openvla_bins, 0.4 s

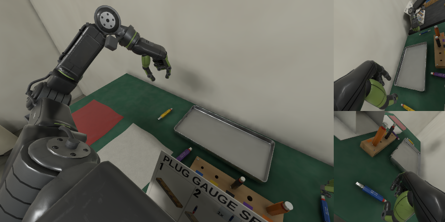R 555 296 455, 0 68 73, -86 -37 35, 17, tips 17 25 107, 17 69 107, 7 43 75, -10 40 66, -21 39 60. L -26 -127 503, 18 67 72, -98 16 9, 22, tips 15 -21 124, 15 -73 125, 6 -44 74, -10 -40 66, -22 -39 60. Base. Camera 581, 0 -69 -73

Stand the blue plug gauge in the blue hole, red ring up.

125 150 150 129 129 129 43 128 128 128 128 128 128 128 128 128 128 128 128 128 128 128 128 128 128 128 128 128 59 128 128 128 128 128 128 128 128 128 128 128 128 128 128 128 128 128 128
